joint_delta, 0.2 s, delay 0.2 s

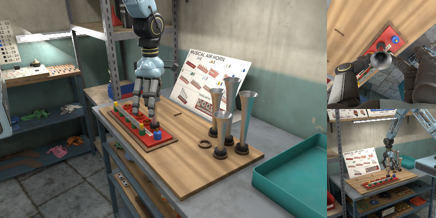R joints -15 40 0 115 1 25 155, 623 150 167, -1 0 -100, -78 -63 1, 38, tips 0 -35 175, 30 95 176, 0 27 178, -30 94 177. Torso joints 709. Base. Camera 210 -593 523, 48 77 -42, 84 -54 -4

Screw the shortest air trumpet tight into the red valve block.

R484498483503519498459504t500498500i500501499m500502500r500500500 B500500500
